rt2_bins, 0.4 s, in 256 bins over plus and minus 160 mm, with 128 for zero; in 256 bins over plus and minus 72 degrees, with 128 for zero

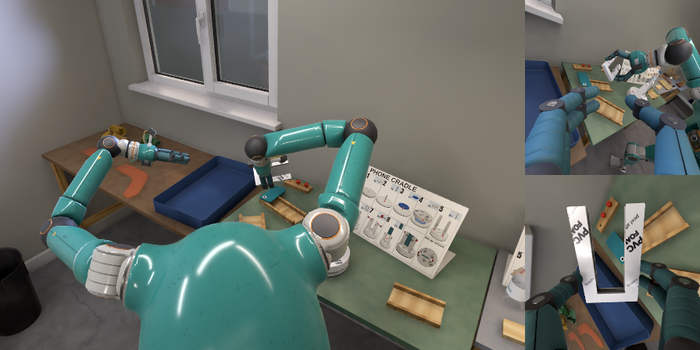R 575 -180 193, 61 -23 -76, -78 -1 -62, 73, tips 0 -49 146, 12 42 147, -12 42 147. L 577 100 282, 1 -96 -30, -90 -14 42, 36, tips 0 27 146, 12 -26 147, -12 -26 147. Base. Camera -500 8 855, 84 -14 -52, -17 -99 -2

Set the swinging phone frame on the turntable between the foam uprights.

0 116 201 142 90 125 185 137 128 128 128 128 128 128 128 128 128 133 119 137 130 133 129 183 128 128 128 128 128 128 128 128 128 128 128 128
